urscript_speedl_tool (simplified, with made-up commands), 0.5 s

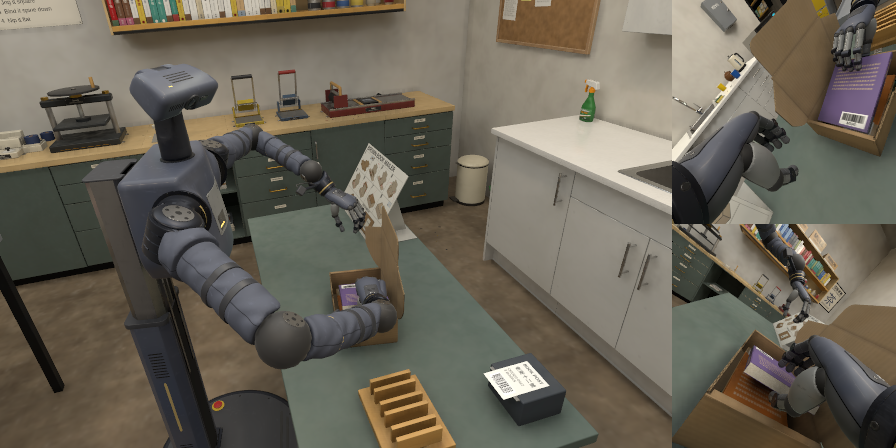R 28 758 961, -5 84 54, -8 -54 83, 39, tips 15 19 124, 21 73 126, 4 73 125, -13 73 122, -27 76 109. L 0 686 1250, 15 98 -9, -86 18 48, 36, tips 15 -22 124, 21 -72 125, 4 -72 125, -13 -73 122, -27 -75 109. Base. Camera 1664, -3 47 88, 100 6 0

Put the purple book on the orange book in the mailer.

right: speedl(in_tool([-0.001, -0.007, 0.011, 0.35, 0.00, 0.00]), a=5)
right: rq_move(106)
right: set_thumb([-0.002, -0.017, 0.000])
right: set_index([0.000, 0.013, 0.000])
right: set_middle([0.000, 0.013, 0.000])
right: set_ring([0.000, 0.013, 0.000])
right: set_little([0.000, 0.012, 0.000])
left: speedl(in_tool([0.000, 0.000, 0.000, 0.00, 0.00, 0.00]), a=5)
left: rq_move(161)
left: set_thumb([0.000, 0.000, 0.000])
left: set_index([0.000, 0.000, 0.000])
left: set_middle([0.000, 0.000, 0.000])
left: set_ring([0.000, 0.000, 0.000])
left: set_little([0.000, 0.000, 0.000])
set_base([0.000, 0.000, 0.000])
